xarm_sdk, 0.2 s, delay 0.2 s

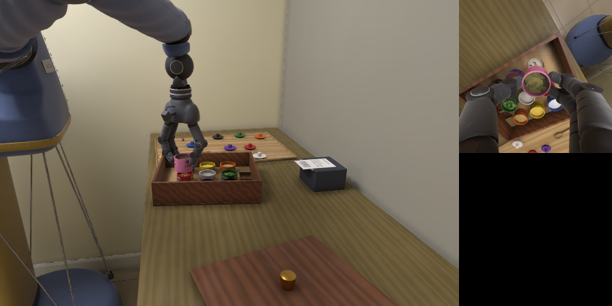R 533 -364 132, 0 0 -100, -69 72 0, 45, tips 0 -34 176, 15 33 178, -15 33 178. Base. Camera 385 -1275 475, 29 90 -34, 95 -30 1
arm.set_servo_cartesian([532.9, -363.6, 131.8, -180.0, 0.3, -136.4])
arm.set_gripper_position(249)
arm.move_thumb(0.0, -34.0, 176.3)
arm.move_index(15.2, 33.3, 177.8)
arm.move_middle(-15.2, 32.9, 178.1)
base.move(0.0, 0.0, 0.0)

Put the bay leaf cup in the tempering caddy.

arm.set_servo_cartesian([530.1, -369.0, 122.3, -179.8, -0.1, -136.4])
arm.set_gripper_position(168)
arm.move_thumb(0.0, -20.4, 172.4)
arm.move_index(15.2, 22.5, 175.0)
arm.move_middle(-15.2, 22.1, 174.9)
base.move(0.0, -0.1, 0.0)
